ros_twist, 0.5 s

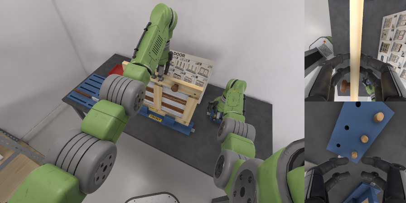R 542 -468 767, 1 14 -99, -100 6 0, 25, tips 18 -20 131, 18 20 131, -18 20 130, -18 -20 130. L 622 -129 1072, 0 0 -100, 81 -58 0, 15, tips 18 15 145, 18 -16 146, -18 -16 146, -18 15 146. Base. Head -9 52. Camera 111 -15 1533, 61 -9 -79, -15 -99 0

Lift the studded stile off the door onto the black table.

right_twist: {linear: {x: -0.153, y: 0.003, z: 0.061}, angular: {x: -0.16, y: 0.05, z: -0.56}}
right_gripper: {position: 0.025}
right_thumb: {thumb_x: 0.000, thumb_y: 0.000, thumb_z: 0.000}
right_index: {index_x: 0.000, index_y: 0.000, index_z: 0.000}
right_middle: {middle_x: 0.000, middle_y: 0.000, middle_z: 0.000}
right_ring: {ring_x: 0.000, ring_y: 0.000, ring_z: 0.000}
left_twist: {linear: {x: -0.087, y: 0.063, z: 0.011}, angular: {x: 0.00, y: 0.00, z: 0.00}}
left_gripper: {position: 0.000}
left_thumb: {thumb_x: 0.000, thumb_y: 0.000, thumb_z: 0.000}
left_index: {index_x: 0.000, index_y: 0.000, index_z: 0.000}
left_middle: {middle_x: 0.000, middle_y: 0.000, middle_z: 0.000}
left_ring: {ring_x: 0.000, ring_y: 0.000, ring_z: 0.000}
cmd_vel: {linear: {x: 0.000, y: 0.000}, angular: {z: 0.000}}
head: {pan: 0.00, tilt: 0.00}
